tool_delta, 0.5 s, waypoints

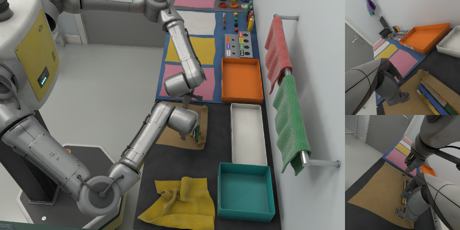R 45 989 739, 0 100 0, 27 0 96, 16, tips 15 28 134, 16 74 136, 7 46 80, -11 43 72. L 61 988 890, 1 100 1, -31 1 -95, 16, tips 15 -28 134, 16 -74 135, 7 -47 80, -11 -44 72. Base. Camera 1036, 0 77 64, 100 0 0

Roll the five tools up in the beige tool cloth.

R507498491500500508499t500500500i500500500m500500500r500500500 L492499491499500511500t500500500i500500500m500500500r500500500 B500500500
